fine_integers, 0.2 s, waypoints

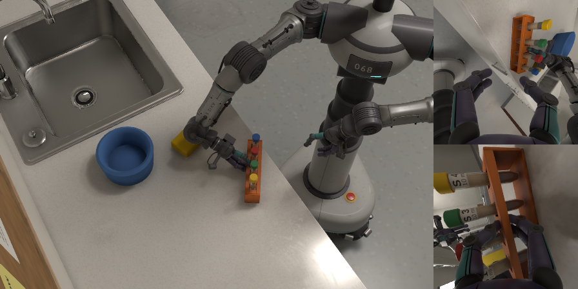R 399 -253 45, 23 90 -38, -10 -37 -92, 5, tips 0 -10 95, 8 6 96, -8 6 96. L 359 -95 141, 14 -59 -80, 8 -79 60, 35, tips 0 24 96, 8 -23 97, -8 -23 97. Camera 1126 -137 1387, -49 -14 -86, -25 97 -1
39870,-25346,4462,-19532,2439,-1602,467,0,-992,9481,760,605,9627,-760,605,9639,35851,-9549,14069,24917,1618,1388,3504,0,2371,9602,760,-2263,9680,-760,-2263,9680

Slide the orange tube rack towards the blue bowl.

39895,-25355,4426,-19531,2437,-1599,0,0,1347,7967,760,-1221,8515,-760,-1221,8515,35873,-9575,14061,24919,1619,1384,3490,0,2435,9598,760,-2242,9687,-760,-2241,9687
